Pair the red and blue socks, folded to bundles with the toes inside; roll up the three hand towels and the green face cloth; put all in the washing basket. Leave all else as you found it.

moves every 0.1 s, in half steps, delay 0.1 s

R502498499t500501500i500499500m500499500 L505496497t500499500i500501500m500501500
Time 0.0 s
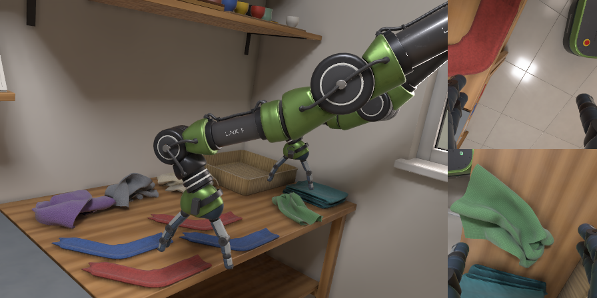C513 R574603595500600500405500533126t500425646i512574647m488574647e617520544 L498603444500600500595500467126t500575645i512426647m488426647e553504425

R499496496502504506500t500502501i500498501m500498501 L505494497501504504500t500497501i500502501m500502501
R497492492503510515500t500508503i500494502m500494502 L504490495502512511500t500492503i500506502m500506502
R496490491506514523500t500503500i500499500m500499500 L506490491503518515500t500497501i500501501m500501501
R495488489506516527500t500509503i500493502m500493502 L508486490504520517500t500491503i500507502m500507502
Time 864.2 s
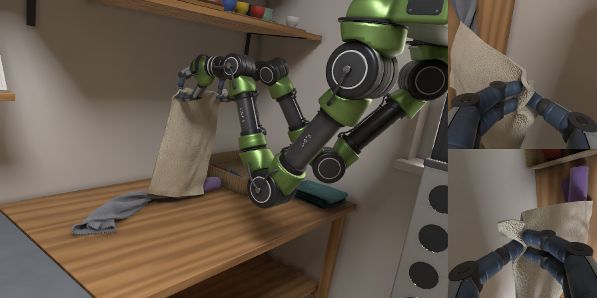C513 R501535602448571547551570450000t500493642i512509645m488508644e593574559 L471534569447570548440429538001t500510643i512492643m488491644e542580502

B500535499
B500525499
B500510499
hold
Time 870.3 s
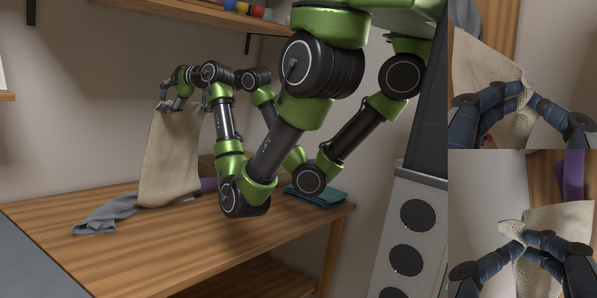C513 R489546594451575544553566447000t500493642i512509645m488508644e577581538 L459546560451575544442434548001t500510643i512492643m488491644e524581479

R536548469491500492500 L535548468492500490500
R537548467492500490500 L536548466492500490500
R536546469492500490500 L537548467491500492500
R537546467492500490500 L537546467491500492500
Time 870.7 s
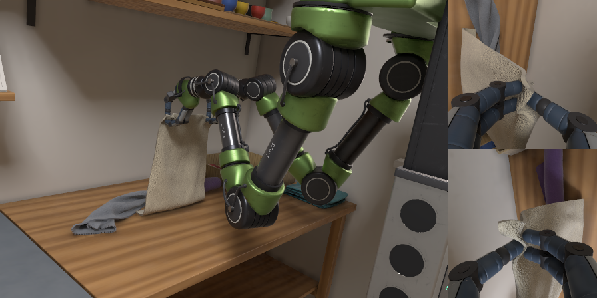C513 R495555588455579540557561444000t500493642i512509645m488508644e584584535 L465555555455579541438439550001t500510643i512492643m488491644e528584473

R539546465492500490500 L537546467492500490500
R539546465490500489500 L539546465492500490500
R536546466490500489500 L539546465490500489500
R536548466490502489500 L537546467490500489500
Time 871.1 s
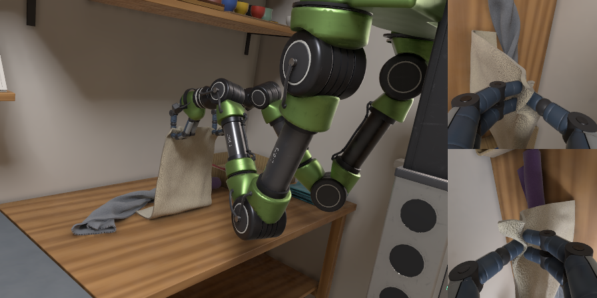C513 R502563583460584536560554441000t500493642i512509645m488508644e591587531 L471563549459584537435445553001t500509643i512492643m488491644e532587466

R537548467492502490500i500485493 L537546467490500489500
R537546467492500490500 L537546467492500490500
R537544467492500490500 L535546468491502492500
R535544468491500492500 L535544468491502492500
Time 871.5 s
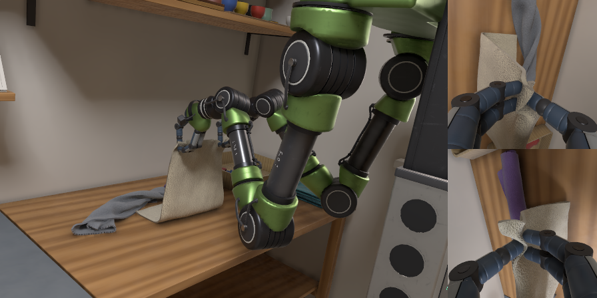C513 R508572577465588532563548439000t500493642i512509645m488508644e598590528 L478571544465588532432452556001t500509643i512492644m488491644e536590460

R534544469491500492500 L535544468492500490500
R535544470492500490500 L535544470492500490500i500513494
R535544470492500490500 L535544470494500491500
R535544468494500491500 L534544469493500493500
